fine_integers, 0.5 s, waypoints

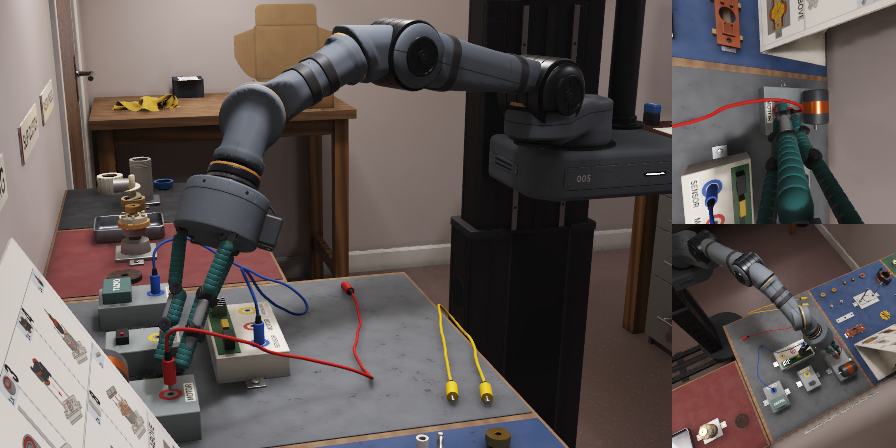R 485 -699 78, 44 -38 -81, 60 -55 58, 16. Base. Camera 1368 -727 487, -93 22 -29, 23 97 -1
48464,-69856,7783,23354,10437,3521,1578,0,0,0

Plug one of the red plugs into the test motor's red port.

48383,-69675,6152,23581,10516,3501,18,-5,1,0
